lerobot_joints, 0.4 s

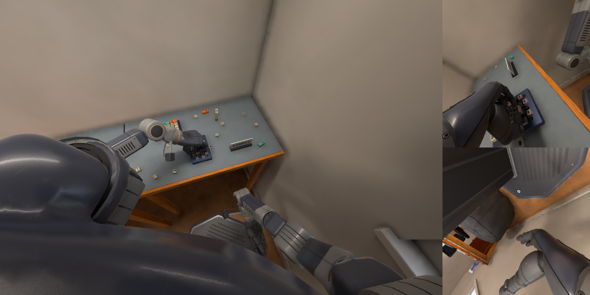R joints -29 20 -37 24 28 -109 8, 108 -149 656, -73 -62 27, -19 -19 -96, 96, tips 15 -12 123, 21 106 124, 4 106 125, -13 107 122, -28 104 102. L joints 95 59 -111 108 79 -48 -40, 381 240 833, 3 -5 -100, -64 77 -6, 6, tips 17 -31 106, 18 -60 109, 6 -44 66, -10 -42 59, -22 -41 53. Torso joints 592. Base. Camera 96 25 1438, 49 18 -86, 34 -94 0
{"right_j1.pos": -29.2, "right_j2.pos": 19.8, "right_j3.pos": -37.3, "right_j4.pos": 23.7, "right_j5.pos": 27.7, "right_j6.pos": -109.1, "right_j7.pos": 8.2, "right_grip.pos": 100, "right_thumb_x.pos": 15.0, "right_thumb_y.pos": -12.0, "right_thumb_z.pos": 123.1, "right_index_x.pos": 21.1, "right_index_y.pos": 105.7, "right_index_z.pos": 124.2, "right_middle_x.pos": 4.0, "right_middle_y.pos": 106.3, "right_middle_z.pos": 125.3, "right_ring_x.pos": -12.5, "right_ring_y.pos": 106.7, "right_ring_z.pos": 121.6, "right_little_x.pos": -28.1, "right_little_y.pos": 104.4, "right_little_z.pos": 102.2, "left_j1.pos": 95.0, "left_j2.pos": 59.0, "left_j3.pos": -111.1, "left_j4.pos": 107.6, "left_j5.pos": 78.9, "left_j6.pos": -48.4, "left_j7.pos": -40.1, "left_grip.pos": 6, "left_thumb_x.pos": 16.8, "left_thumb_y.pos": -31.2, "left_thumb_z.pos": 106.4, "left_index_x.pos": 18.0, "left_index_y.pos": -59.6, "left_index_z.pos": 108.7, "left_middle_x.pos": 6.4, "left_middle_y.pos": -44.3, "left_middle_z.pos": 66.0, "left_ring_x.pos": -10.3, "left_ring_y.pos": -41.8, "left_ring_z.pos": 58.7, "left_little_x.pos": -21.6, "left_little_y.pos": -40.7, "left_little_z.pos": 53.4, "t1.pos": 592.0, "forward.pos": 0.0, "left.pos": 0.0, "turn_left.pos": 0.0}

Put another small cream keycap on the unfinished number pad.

{"right_j1.pos": -29.2, "right_j2.pos": 19.7, "right_j3.pos": -37.3, "right_j4.pos": 23.7, "right_j5.pos": 27.7, "right_j6.pos": -109.1, "right_j7.pos": 8.2, "right_grip.pos": 100, "right_thumb_x.pos": 14.9, "right_thumb_y.pos": -12.0, "right_thumb_z.pos": 123.1, "right_index_x.pos": 21.1, "right_index_y.pos": 105.6, "right_index_z.pos": 124.3, "right_middle_x.pos": 3.9, "right_middle_y.pos": 106.3, "right_middle_z.pos": 125.3, "right_ring_x.pos": -12.6, "right_ring_y.pos": 106.7, "right_ring_z.pos": 121.6, "right_little_x.pos": -28.2, "right_little_y.pos": 104.3, "right_little_z.pos": 102.2, "left_j1.pos": 95.2, "left_j2.pos": 58.3, "left_j3.pos": -111.9, "left_j4.pos": 106.6, "left_j5.pos": 78.6, "left_j6.pos": -47.7, "left_j7.pos": -41.0, "left_grip.pos": 0, "left_thumb_x.pos": 17.1, "left_thumb_y.pos": -33.5, "left_thumb_z.pos": 104.9, "left_index_x.pos": 19.0, "left_index_y.pos": -54.2, "left_index_z.pos": 105.8, "left_middle_x.pos": 6.3, "left_middle_y.pos": -44.3, "left_middle_z.pos": 65.9, "left_ring_x.pos": -10.5, "left_ring_y.pos": -42.0, "left_ring_z.pos": 58.4, "left_little_x.pos": -21.2, "left_little_y.pos": -40.6, "left_little_z.pos": 53.4, "t1.pos": 592.0, "forward.pos": 0.0, "left.pos": 0.0, "turn_left.pos": 0.0}
